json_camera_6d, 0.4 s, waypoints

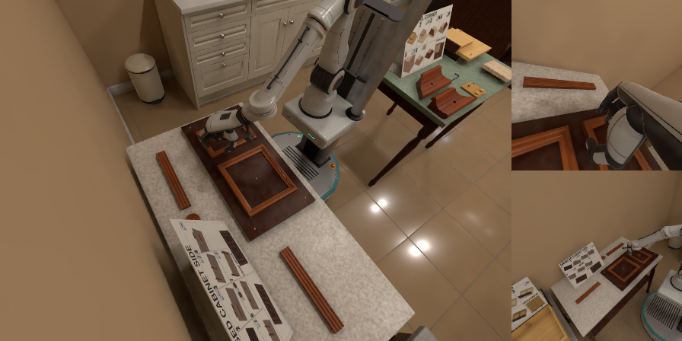R -158 -93 972, -20 56 81, -96 -26 -5, 37, tips 20 27 167, 22 108 169, 9 62 105, -14 57 94, -30 55 85. Base. Camera 873, 7 -51 -86
{"arm": {"position": [-0.158, -0.093, 0.972], "rotation": [-0.184, 0.785, -0.591, -0.963, -0.264, -0.051], "gripper": 0.037, "thumb": [0.020, 0.027, 0.167], "index": [0.022, 0.108, 0.169], "middle": [0.009, 0.062, 0.105], "ring": [-0.014, 0.057, 0.094], "little": [-0.030, 0.055, 0.085]}, "base": [0.000, 0.000, 0.000]}

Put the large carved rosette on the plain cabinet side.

{"arm": {"position": [-0.195, 0.026, 0.894], "rotation": [0.185, 0.804, -0.565, -0.963, 0.035, -0.266], "gripper": 0.038, "thumb": [0.022, 0.025, 0.167], "index": [0.022, 0.108, 0.169], "middle": [0.009, 0.062, 0.105], "ring": [-0.014, 0.057, 0.093], "little": [-0.030, 0.056, 0.084]}, "base": [0.000, 0.000, 0.000]}
